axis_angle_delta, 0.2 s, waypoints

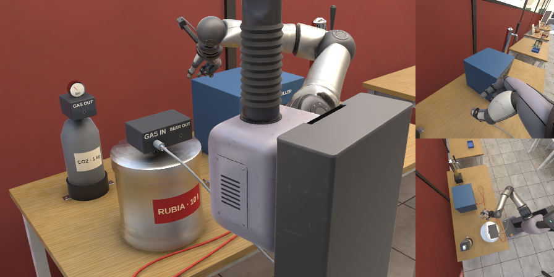R 504 -295 388, 63 18 -76, 7 -98 -17, 15, tips 13 20 105, 13 59 105, 5 37 62, -9 34 56. Base. Camera -391 568 749, 64 -65 -41, -72 -69 -4

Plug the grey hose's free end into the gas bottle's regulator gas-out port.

position: -0.3 -0.9 -4.0; rotation: -0.61 -0.79 0.04 0.4; gripper: 1.5; thumb: 0.0 0.0 0.0; index: 0.0 0.0 0.0; middle: 0.0 0.0 0.0; ring: 0.0 0.0 0.0
base: 0.0 0.0 0.0
